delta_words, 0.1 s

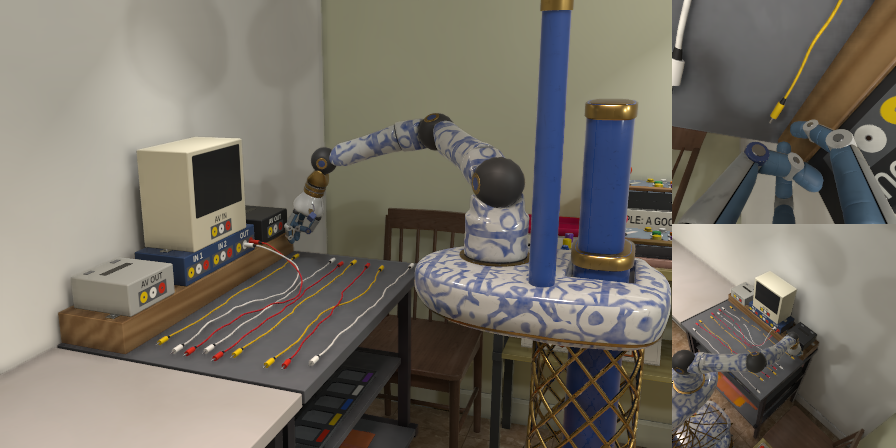R -123 551 1988, -33 93 14, -86 -36 35, 26, tips 0 28 102, 15 9 146, -15 9 146. Base. Camera 608, 0 25 97, 100 2 0

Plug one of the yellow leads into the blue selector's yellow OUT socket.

R left 2 down 3 near 1 open 1t500500500i500500500m500500500 B500500500
